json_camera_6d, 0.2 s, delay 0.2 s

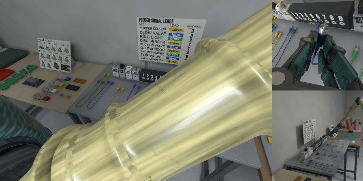R 296 -41 754, -35 -8 93, 82 45 35, 13. Base. Camera 722, -7 -71 -70
{"arm": {"position": [0.296, -0.041, 0.754], "rotation": [0.443, -0.891, 0.094, 0.825, 0.447, 0.346], "gripper": 0.013}, "base": [0.000, 0.000, 0.000]}

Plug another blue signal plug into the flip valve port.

{"arm": {"position": [0.309, 0.002, 0.768], "rotation": [0.408, -0.838, 0.362, 0.820, 0.511, 0.258], "gripper": 0.000}, "base": [0.000, 0.000, 0.000]}
